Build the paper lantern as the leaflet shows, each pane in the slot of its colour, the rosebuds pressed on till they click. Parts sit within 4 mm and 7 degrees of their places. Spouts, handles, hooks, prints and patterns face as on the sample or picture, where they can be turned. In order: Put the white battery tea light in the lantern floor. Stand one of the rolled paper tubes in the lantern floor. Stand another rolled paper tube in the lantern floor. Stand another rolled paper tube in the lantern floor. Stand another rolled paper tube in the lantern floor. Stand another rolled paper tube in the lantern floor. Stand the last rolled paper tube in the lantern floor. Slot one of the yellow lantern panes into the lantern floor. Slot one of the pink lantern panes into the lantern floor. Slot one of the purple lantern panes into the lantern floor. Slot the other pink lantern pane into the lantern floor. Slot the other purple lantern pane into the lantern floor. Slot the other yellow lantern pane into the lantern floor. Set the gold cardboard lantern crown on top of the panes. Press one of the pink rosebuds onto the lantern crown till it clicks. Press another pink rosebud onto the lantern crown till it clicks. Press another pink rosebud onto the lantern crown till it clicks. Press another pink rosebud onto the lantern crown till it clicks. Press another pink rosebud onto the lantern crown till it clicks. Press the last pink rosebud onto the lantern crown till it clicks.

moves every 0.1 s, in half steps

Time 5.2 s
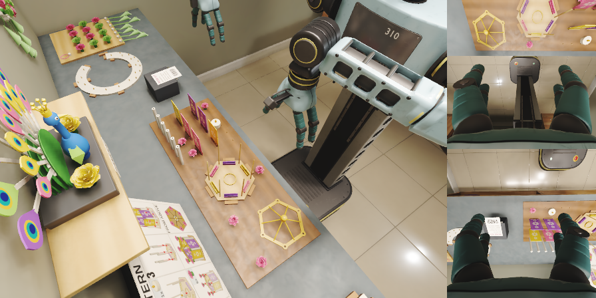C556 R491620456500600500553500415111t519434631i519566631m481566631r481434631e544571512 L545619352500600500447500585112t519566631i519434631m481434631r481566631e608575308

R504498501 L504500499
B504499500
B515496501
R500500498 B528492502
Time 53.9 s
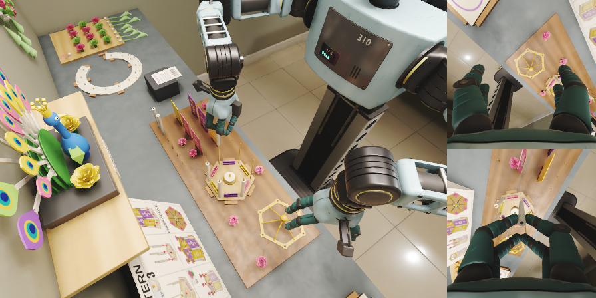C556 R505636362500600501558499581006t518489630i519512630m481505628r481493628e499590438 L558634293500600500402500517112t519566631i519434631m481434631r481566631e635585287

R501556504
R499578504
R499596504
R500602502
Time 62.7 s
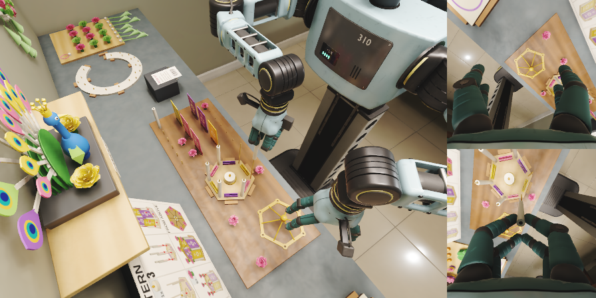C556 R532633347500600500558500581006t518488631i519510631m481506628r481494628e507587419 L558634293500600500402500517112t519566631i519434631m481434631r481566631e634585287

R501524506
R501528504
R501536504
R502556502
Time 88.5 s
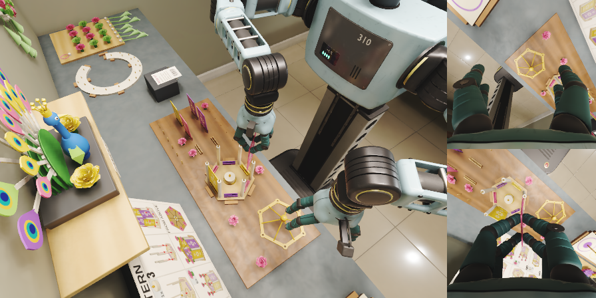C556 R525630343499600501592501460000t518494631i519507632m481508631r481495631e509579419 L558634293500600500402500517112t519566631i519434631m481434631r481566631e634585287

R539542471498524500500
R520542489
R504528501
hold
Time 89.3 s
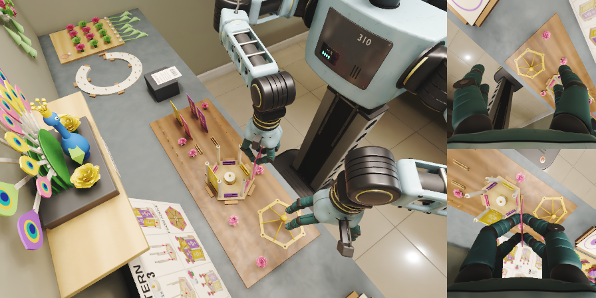C556 R528637340500600500589500454000t518494631i519507632m481508631r481495631e511582415 L558634293500600500402500517112t519566631i519434631m481434631r481566631e634585287

R497512504502502500500
R495528507
R488556510502504502500
R484580514501504504500
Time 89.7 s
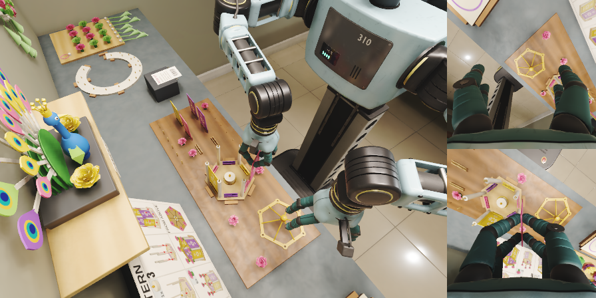C556 R527643340499600501588502452000t518494631i519507632m481508631r481495631e511584415 L558634293500600500402500517112t519566631i519434631m481434631r481566631e634585287

R482598513
R484602514
R490584511500500500500
R495560507
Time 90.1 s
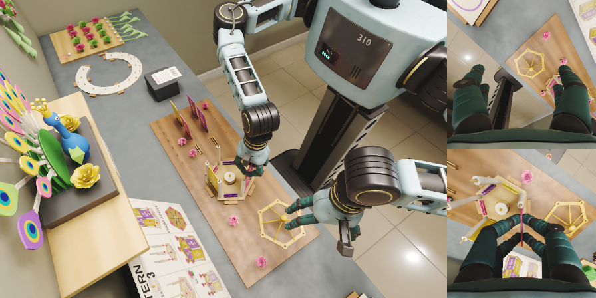C556 R524660342498600502587503451000t518494631i519507632m481508631r481495631e510592415 L558634293500600500402500517112t519566631i519434631m481434631r481566631e634585287

R499530504
Rt500511495i500482491m500484491
R502502502
hold
hold
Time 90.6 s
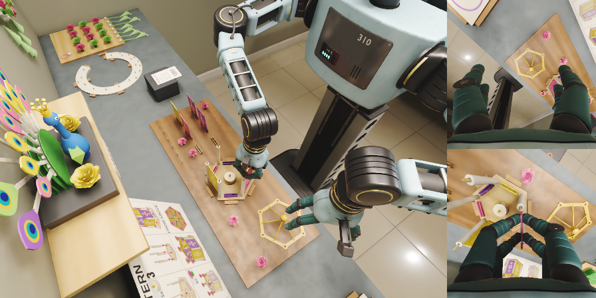C556 R524662342498600502587503451000t518494631i519507632m481507630r481495631e510594415 L558634293500600500402500517112t519566631i519434631m481434631r481566631e634585287

R499506504t500510495i500484492m500486493r500514492
R499514504t500508497i500487494m500489495r500511494
R499520504t500506497i500489495m500491496r500509495
R499520504t500505498i500491496m500493497r500508496
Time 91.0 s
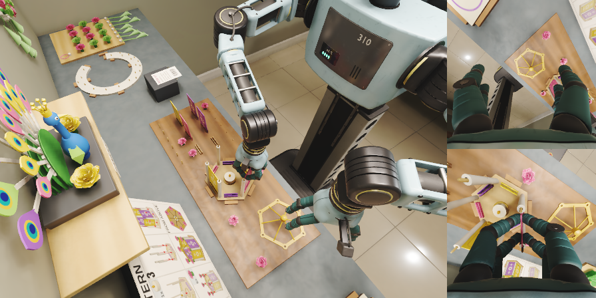C556 R524665342498600502587503451000t518494631i519507632m481508631r481494631e510595415 L558634293500600500402500517112t519566631i519434631m481434631r481566631e634585287

Ri500492497m500494497r500507497
R500506502t500505499i500493498m500495498r500506498
Rt500504499i500493498m500495498
Ri500493498r500505498
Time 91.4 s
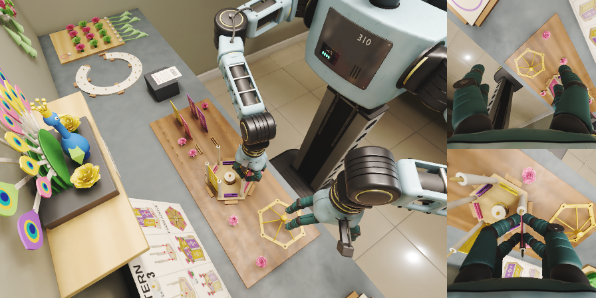C556 R524666342498600502587503452000t518493632i519508632m481508631r481494631e510596415 L558634293500600500402500517112t519566631i519434631m481434631r481566631e634585287

Ri500494497m500496498
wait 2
R501500504i500494498r500504498
hold
Rm500496499
hold
R499500504
hold
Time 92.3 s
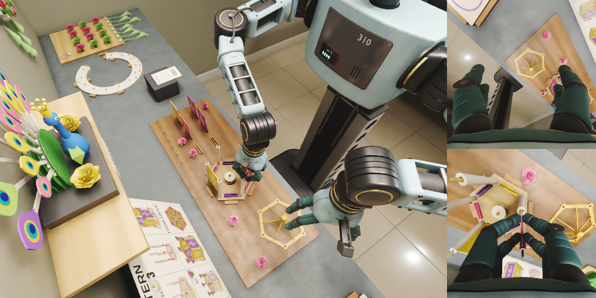C556 R524666342498600502587503451000t518494632i519508632m481509631r481494631e510596415 L558634293500600500402500517112t519566631i519434631m481434631r481566631e634585287

hold
R501498504t500502499i500497499m500498499r500502499
R502494502t500501500i500501500m500501500r500501500
R502488502t500498500i500502500m500502500r500498500
R500480502t500496500i500504500m500504500r500496500
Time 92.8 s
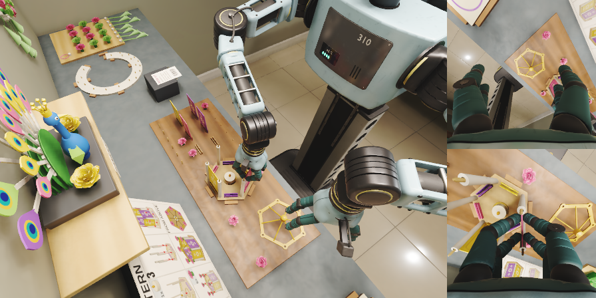C556 R524665342498600502587503451001t518492632i519510633m481510631r481493631e510595415 L558634293500600500402500517112t519566631i519434631m481434631r481566631e634585287

R499456508500498500500t500488499i500510499m500510500r500489500
R494432515500494500500t500486499i500513499m500512500r500487500
R480414535500484500500t500490499i500509499m500508500
R467414558500474498500
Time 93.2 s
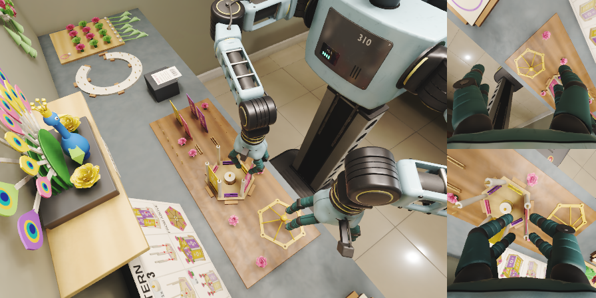C556 R522654346498600501590503457025t518479631i519521632m481521631r481481631e508590418 L558634293500600500402500517112t519566631i519434631m481434631r481566631e634585287

R455436580500464498500t500499500
R447464593500458498500
R442492600500454498500
R442510602502454498500
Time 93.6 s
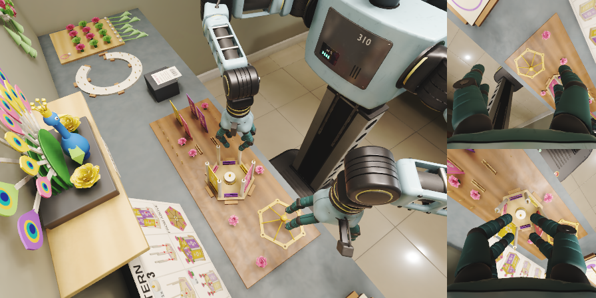C556 R514648359499600500597501477026t518478631i519521632m481521631r481479631e501586434 L558634293500600500402500517112t519566631i519434631m481434631r481566631e634585287

R442522602502454498500
R442526600502454498500
R442528600500452498500
R442528600500452500500
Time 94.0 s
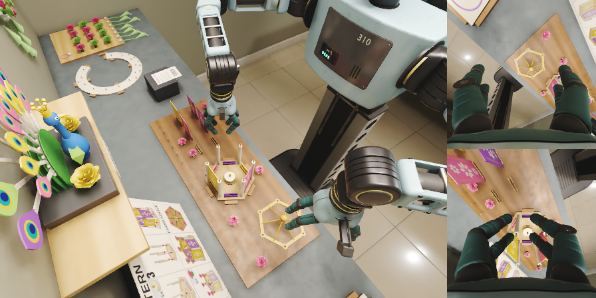C556 R502652378500600500600500509026t518478631i519522632m481521631r481479631e497588452 L558634293500600500402500517112t519566631i519434631m481434631r481566631e635585287

R442528602500454500500
R442528600502454500500
R442528600502454500500
R445530597500454500500e518506582
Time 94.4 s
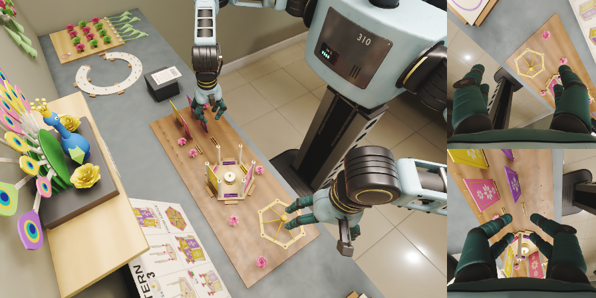C556 R492657395500600500593500536026t518478631i519522632m481521631r481479631e499591469 L558634293500600500402500517112t519566631i519434631m481434631r481566631e635585287

R450530588500460500500e520504570
R459530573500466500500
R475530547
R488534525502490500500
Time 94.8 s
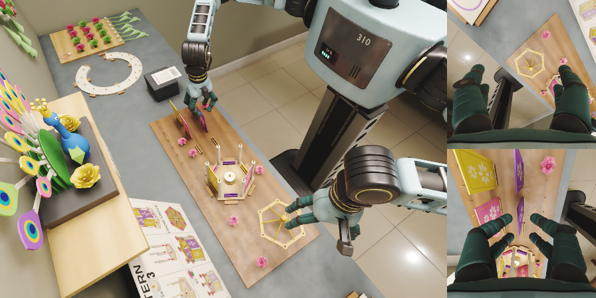C556 R485663407500600500585500552026t518478631i519522632m481521631r481479631e502592480 L558634293500600500402500517112t519566631i519434631m481434631r481566631e634585287

R497534508
R500530502500498500500
R502518500
hold
